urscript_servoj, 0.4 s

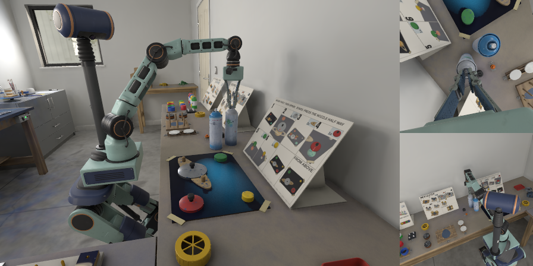R joints -33 34 -45 62 24 92 99, 579 81 1041, 0 1 -100, -97 25 1, 10. Torso joints 221. Base. Camera 254 -898 1256, 15 93 -34, 99 -17 -3
servoj([-0.5742, 0.6003, -0.7853, 1.0874, 0.4195, 1.6041, 1.7241])
rq_move(236)
set_torso([0.221])
set_base([0.000, 0.000, 0.0000])

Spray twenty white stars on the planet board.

servoj([-0.5465, 0.5451, -0.7865, 1.1744, 0.4572, 1.5546, 1.7143])
rq_move(255)
